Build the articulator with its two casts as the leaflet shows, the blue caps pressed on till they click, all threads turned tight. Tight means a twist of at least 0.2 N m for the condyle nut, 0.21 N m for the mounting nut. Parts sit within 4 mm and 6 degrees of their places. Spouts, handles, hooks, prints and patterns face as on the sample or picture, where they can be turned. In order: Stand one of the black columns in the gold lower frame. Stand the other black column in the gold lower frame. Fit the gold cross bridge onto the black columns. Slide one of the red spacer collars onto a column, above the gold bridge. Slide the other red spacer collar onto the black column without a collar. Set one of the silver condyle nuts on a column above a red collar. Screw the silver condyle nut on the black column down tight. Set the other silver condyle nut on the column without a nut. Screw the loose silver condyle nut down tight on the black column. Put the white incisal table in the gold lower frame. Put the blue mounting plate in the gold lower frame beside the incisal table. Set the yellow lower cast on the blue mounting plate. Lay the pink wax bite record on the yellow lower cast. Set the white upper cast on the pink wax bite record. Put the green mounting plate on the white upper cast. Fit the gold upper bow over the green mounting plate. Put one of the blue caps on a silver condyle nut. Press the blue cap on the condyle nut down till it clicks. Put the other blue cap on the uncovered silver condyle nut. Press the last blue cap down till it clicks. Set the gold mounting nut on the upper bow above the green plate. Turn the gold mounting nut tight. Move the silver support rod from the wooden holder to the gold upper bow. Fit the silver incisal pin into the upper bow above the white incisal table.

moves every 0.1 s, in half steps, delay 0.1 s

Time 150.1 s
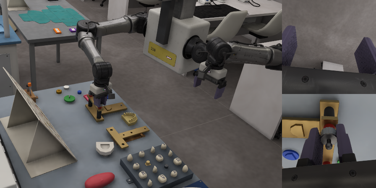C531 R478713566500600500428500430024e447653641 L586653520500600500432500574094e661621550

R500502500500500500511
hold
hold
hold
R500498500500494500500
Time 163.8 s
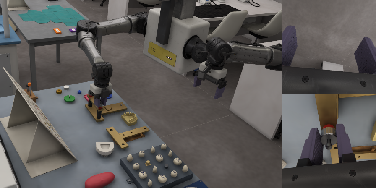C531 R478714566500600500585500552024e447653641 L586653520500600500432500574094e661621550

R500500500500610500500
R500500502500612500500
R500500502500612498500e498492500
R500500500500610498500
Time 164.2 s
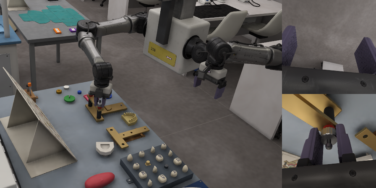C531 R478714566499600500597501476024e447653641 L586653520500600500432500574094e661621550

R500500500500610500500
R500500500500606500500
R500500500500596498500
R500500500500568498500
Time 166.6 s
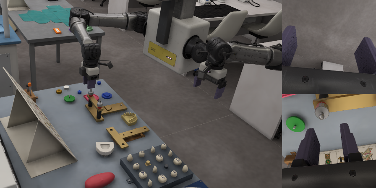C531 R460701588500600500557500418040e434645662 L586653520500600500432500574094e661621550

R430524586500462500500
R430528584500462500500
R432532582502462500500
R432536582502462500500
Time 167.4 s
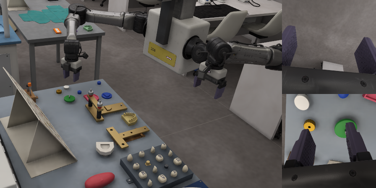C531 R432715622500600500592500460050e426651700 L586653520500600500432500574094e661621550

R463558545500470500500
R479548527500478500500
R490528510
R498510502500496502500
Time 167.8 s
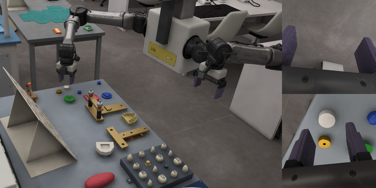C531 R425726630500600500598500478050e426656708 L586653520500600500432500574094e661621550

hold
R500500498
hold
hold
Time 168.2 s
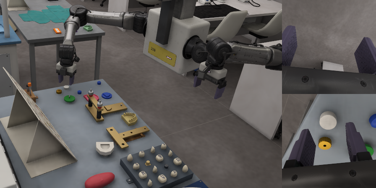C531 R425726630499600500598501479050e426656708 L586653520500600500432500574094e661621550

R502524504
R502546506
R502552506
R500538502
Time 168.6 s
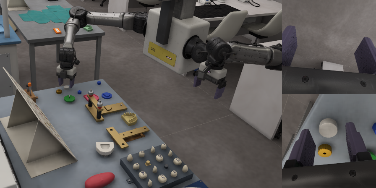C531 R425732631500600500598500479050e426658708 L586653520500600500432500574094e661621550

R498522500
hold
hold
R500500500500500500460
R500500500500500498460
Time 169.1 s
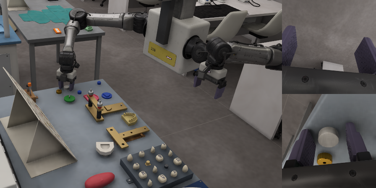C531 R425736631500600500598500479050e427661707 L586653520500600500432500574094e661621550

R500500500500500498460
R500500500500500500460
R500500500500500500460
hold
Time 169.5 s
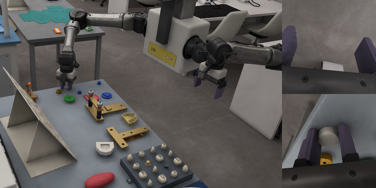C531 R425736631500600500598500479030e427661707 L586653520500600500432500574094e661621550

hold
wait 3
R506480498500496500500
R516460494500490500500
R540456483500478500500
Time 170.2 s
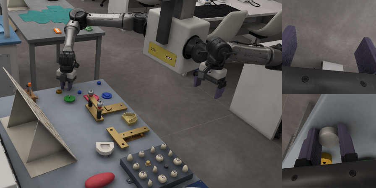C531 R425735631500600500598500480029e427660707 L586653520500600500432500574094e661621550

R565464472500468500500e497480474
R585474464500462500500e497482460
R589482460500460500500
R589488462500460500500
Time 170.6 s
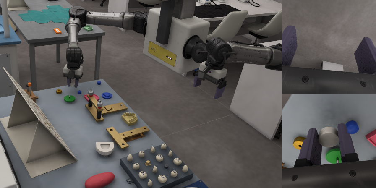C531 R437727626500600500600500500029e426656703 L586653520500600500432500574094e661621550

R591488462500460500500
R591490462500460500500
R591494460500460498500
R591496460500460498500e512498424
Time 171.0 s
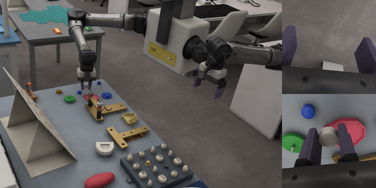C531 R456725618499600500596501528029e427656691 L586653520500600500432500574094e661621550

R591496462500460500500e516496420
R591496462500458500500e520496417
R591500462500460500500
R591498462500460500500
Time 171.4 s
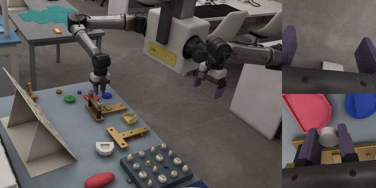C531 R474724610500600500583500555029e430656674 L586653520500600500432500574094e661621550

R591502462500460500500
R589504462500460498500
R585508462500462498500
R569512470500470500500
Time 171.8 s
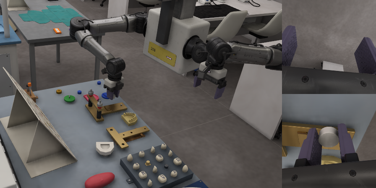C531 R493724602500600500564500577029e437657657 L586653520500600500432500574094e661621550

R550512479500478500500
R524508491500488500500
R506504498
hold
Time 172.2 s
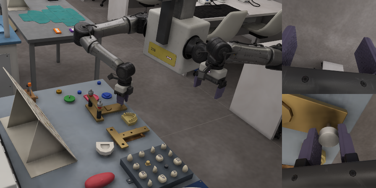C531 R504726597500600501550500586029e443660647 L586653520500600500432500574094e661621550

hold
R500510500
R498518500
R498522500
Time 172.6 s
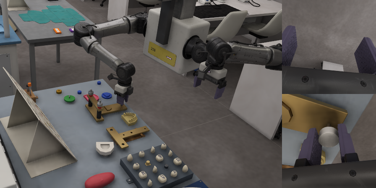C531 R504727597500600500550500586029e443660647 L586653520500600500432500574094e661621550

R500518500
R500518500
R500516500
hold
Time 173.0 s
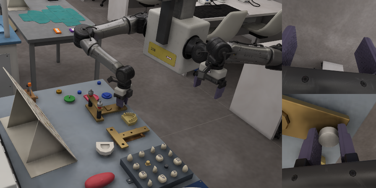C531 R504732597500600501550500586029e443663647 L586653520500600500432500574094e661621550

hold
R500504500500500500512
hold
hold
hold
